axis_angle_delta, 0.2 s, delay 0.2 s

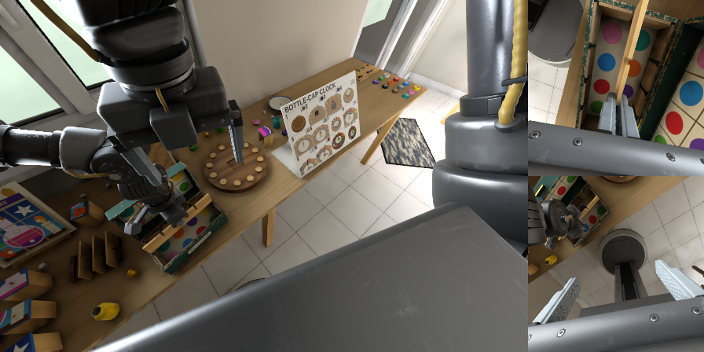R 317 5 445, 0 0 -100, 0 -100 0, 110. L 420 136 115, 0 0 -100, 88 48 0, 4. Base. Head -20 54. Camera 119 -25 661, 55 -20 -81, -34 -94 0

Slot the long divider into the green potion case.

right position: 0.0 0.0 0.0
left position: 0.2 0.1 -0.5; rotation: -0.97 -0.24 0.03 1.5; gripper: 0.0
base: 0.0 0.0 0.0
head: 0.1 0.0
